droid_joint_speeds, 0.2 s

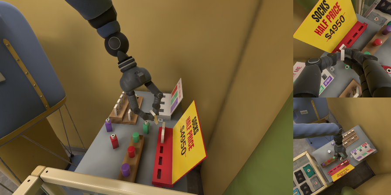R joints 132 -2 -120 119 -62 0 -19, 672 115 992, 49 -10 -87, -64 -72 -28, 4, tips 0 -13 175, 15 13 178, -15 14 178. Torso joints 607. Camera 792 -250 1308, -30 78 -54, 94 35 -2

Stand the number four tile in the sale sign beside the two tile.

[-0.09, -0.01, -0.10, -0.33, -0.26, 0.47, 0.73, 1.00, 0.000, 0.000, 0.000, 0.000, 0.000, 0.000, 0.000, 0.000, 0.000, 0.003]
